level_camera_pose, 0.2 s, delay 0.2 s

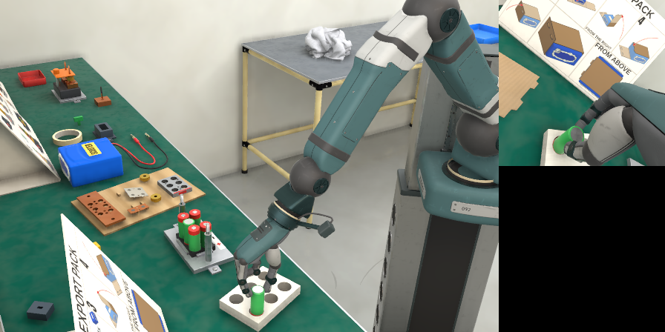R 22 698 795, 3 100 -8, -94 0 -35, 11, tips 15 28 124, 15 63 125, 7 44 66. Base. Camera 776, 0 48 88, 100 -1 0
R505675449503600492406500465011t500500500i500500500m500500500 B500500500

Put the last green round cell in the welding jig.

R505657449503600492406500465000t502513497i502489497m500501497
